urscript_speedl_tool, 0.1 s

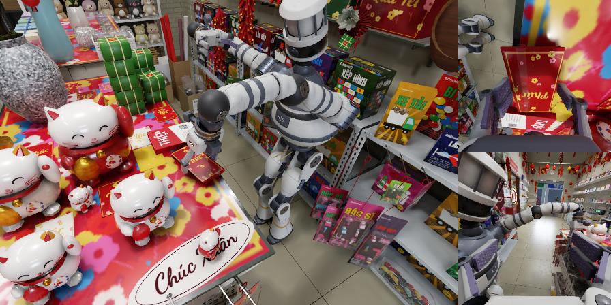R -19 289 945, 55 7 -83, -83 -6 -55, 120. L -84 474 513, -23 94 25, -74 0 -68, 83. Camera 504, 1 65 76, 100 -1 0

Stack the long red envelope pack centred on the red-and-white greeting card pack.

speedl(in_tool([0.000, 0.000, 0.000, 0.00, 0.00, 0.00]), a=5) # right
rq_move(0) # right
speedl(in_tool([-0.019, -0.052, -0.080, 0.00, 0.00, 0.00]), a=5) # left
rq_move(115) # left
